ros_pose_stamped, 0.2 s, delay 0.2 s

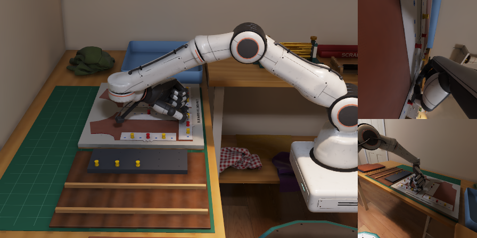R 525 -204 31, -84 7 -54, -9 -100 0, 0, tips 23 51 155, 26 78 156, 9 63 90, -14 61 80, -31 60 72. Base. Camera 562 1293 785, 0 -89 -46, -100 0 1
pose: {position: {x: 0.5252, y: -0.2045, z: 0.0305}, orientation: {x: -0.878, y: 0.041, z: 0.477, w: 0.019}}
gripper: {position: 0.0000}
thumb: {thumb_x: 0.0233, thumb_y: 0.0514, thumb_z: 0.1547}
index: {index_x: 0.0261, index_y: 0.0785, index_z: 0.1564}
middle: {middle_x: 0.0094, middle_y: 0.0634, middle_z: 0.0896}
ring: {ring_x: -0.0142, ring_y: 0.0611, ring_z: 0.0795}
little: {little_x: -0.0311, little_y: 0.0597, little_z: 0.0722}
base: {forward: 0.0000, left: 0.0000, turn_left: 0.000}

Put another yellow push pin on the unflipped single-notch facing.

pose: {position: {x: 0.5249, y: -0.2044, z: 0.0302}, orientation: {x: -0.878, y: 0.041, z: 0.477, w: 0.020}}
gripper: {position: 0.0071}
thumb: {thumb_x: 0.0238, thumb_y: 0.0457, thumb_z: 0.1547}
index: {index_x: 0.0251, index_y: 0.0859, index_z: 0.1564}
middle: {middle_x: 0.0094, middle_y: 0.0624, middle_z: 0.0956}
ring: {ring_x: -0.0142, ring_y: 0.0606, ring_z: 0.0830}
little: {little_x: -0.0306, little_y: 0.0572, little_z: 0.0752}
base: {forward: 0.0002, left: 0.0000, turn_left: 0.000}
